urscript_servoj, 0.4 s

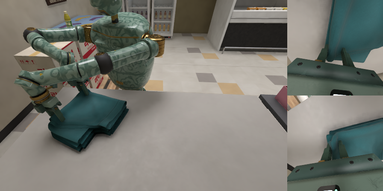R joints 114 30 -104 120 -108 80 -123, 414 -54 878, -2 18 -98, -16 97 18, 22. L joints 105 -16 -101 31 133 -115 93, 611 -20 878, -3 18 -98, -16 97 18, 41. Torso joints 222. Base. Camera 798 556 1387, -66 -37 -65, -48 88 -2
servoj([1.9819, 0.5198, -1.8196, 2.0995, -1.8848, 1.3925, -2.1491]) # right
rq_move(204) # right
servoj([1.8307, -0.2766, -1.7692, 0.5340, 2.3198, -2.0043, 1.6276]) # left
rq_move(161) # left
set_torso([0.222])
set_base([0.000, 0.000, 0.0000])

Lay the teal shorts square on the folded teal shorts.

servoj([1.9945, 0.5205, -1.8121, 2.1033, -1.8758, 1.4022, -2.1496]) # right
rq_move(52) # right
servoj([1.8426, -0.2586, -1.7618, 0.5659, 2.3246, -2.0033, 1.6405]) # left
rq_move(27) # left
set_base([0.000, 0.000, -0.0003])
